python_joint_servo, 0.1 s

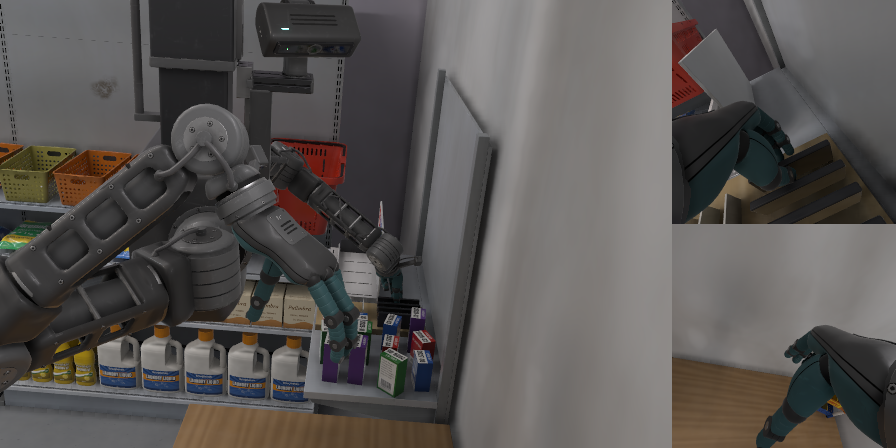R joints 94 136 -36 134 110 -99 32, 174 -491 564, 1 0 -100, 87 -49 1, 96, tips 15 -12 123, 21 106 124, 4 106 125, -13 107 122. L joints 42 71 -75 101 29 -77 135, 474 501 60, 20 -2 -98, -10 -100 0, 15, tips 14 -32 125, 24 -62 125, 6 -61 125, -10 -40 66. Torso joints 476. Base. Camera 152 -1132 953, 8 92 -38, 100 -6 7
right.servo_j([1.635, 2.380, -0.636, 2.334, 1.916, -1.721, 0.554])
right.gripper.move(0.096)
right.move_thumb(0.015, -0.012, 0.123)
right.move_index(0.021, 0.106, 0.124)
right.move_middle(0.004, 0.106, 0.125)
right.move_ring(-0.013, 0.107, 0.122)
left.servo_j([0.740, 1.242, -1.314, 1.760, 0.513, -1.337, 2.359])
left.gripper.move(0.015)
left.move_thumb(0.014, -0.032, 0.125)
left.move_index(0.024, -0.062, 0.125)
left.move_middle(0.006, -0.061, 0.125)
left.move_ring(-0.010, -0.040, 0.066)
torso.move(0.476)
base.move(0.000, 0.000, 0.000)

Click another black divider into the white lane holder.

left.gripper.move(0.007)
left.move_thumb(0.015, -0.038, 0.125)
left.move_index(0.024, -0.057, 0.125)
left.move_middle(0.006, -0.056, 0.125)
left.move_ring(-0.010, -0.041, 0.066)
